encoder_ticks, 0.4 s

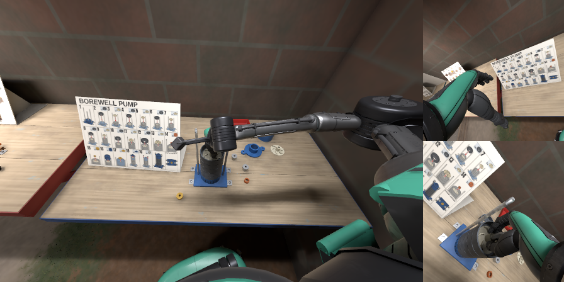R joints 85 56 -93 134 37 -90 88, 431 -158 912, 2 -11 -99, 98 -17 4, 16, tips 14 29 124, 24 61 125, 6 61 125, -10 42 56, -22 41 51. L joints 92 62 -39 120 79 -109 47, 425 247 1210, 0 0 -100, -100 0 0, 96, tips 15 12 123, 21 -106 124, 4 -106 125, -13 -107 122, -28 -104 102. Torso joints 254. Base. Head -20 40. Camera 128 -29 1308, 64 -26 -72, -34 -94 4
3016,2688,994,3570,2473,1022,3044,16,14,29,124,24,61,125,6,61,125,-10,42,56,-22,41,51,3091,2757,1600,3410,2951,806,2586,96,15,12,123,21,-106,124,4,-106,125,-13,-107,122,-28,-104,102,254,0,0,2048,1820,2504

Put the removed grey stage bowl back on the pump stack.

3033,2691,1017,3580,2505,1005,3031,31,15,24,124,24,70,125,6,70,125,-10,41,62,-21,39,56,3091,2757,1600,3410,2951,806,2585,96,15,12,123,21,-106,124,4,-106,125,-13,-107,122,-28,-104,102,254,0,0,2048,1820,2504
